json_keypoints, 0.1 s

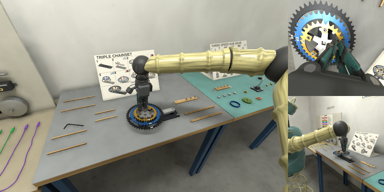R 661 44 935, 0 0 -100, 94 33 0, 8. Base. Camera 137 5 1384, 81 5 -59, 6 -100 0
{"arm": {"points": [661.0, 43.9, 1055.2, 648.2, 39.5, 935.1, 674.6, 48.8, 935.2]}, "base": [0.0, 0.0, 0.000]}

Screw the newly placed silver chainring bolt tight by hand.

{"arm": {"points": [659.9, 43.8, 1054.0, 650.4, 41.0, 934.0, 670.1, 45.1, 934.0]}}
